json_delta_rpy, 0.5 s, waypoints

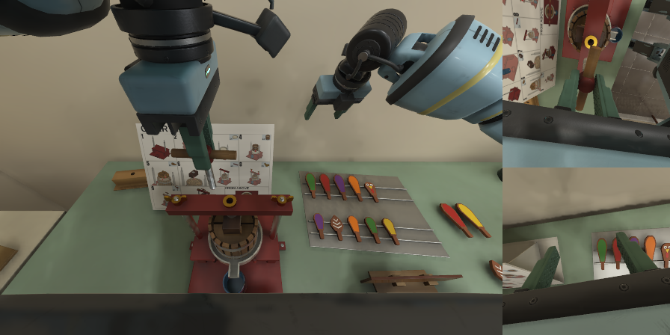R 617 -211 292, 41 3 -91, 7 -100 0, 80. L 346 65 390, 0 1 -100, -100 3 0, 21. Base. Head 0 48. Camera 173 -1 552, 67 0 -74, 0 -100 0

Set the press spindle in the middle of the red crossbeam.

{"right": {"position": {"x": 0.8, "y": 0.7, "z": 0.0}, "rotation": {"roll": -0.1, "pitch": 0.1, "yaw": -0.3}}, "left": {"position": {"x": -6.0, "y": -26.0, "z": -28.0}, "rotation": {"roll": -0.1, "pitch": 0.0, "yaw": -4.8}, "grip": 0.00}, "base": {"forward": -1.0, "left": 0.3, "turn_left": 0.0}}
